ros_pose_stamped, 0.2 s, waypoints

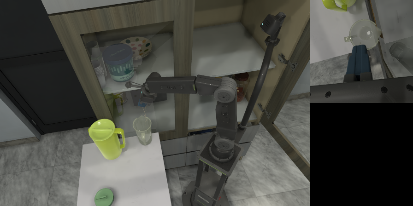R 423 104 485, 33 25 -91, 62 -79 1, 0. Camera -121 599 1315, 45 -49 -75, -80 -60 -8
pose: {position: {x: 0.4230, y: 0.1044, z: 0.4846}, orientation: {x: -0.923, y: -0.319, z: -0.204, w: 0.067}}
gripper: {position: 0.0000}

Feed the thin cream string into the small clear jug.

idle: true
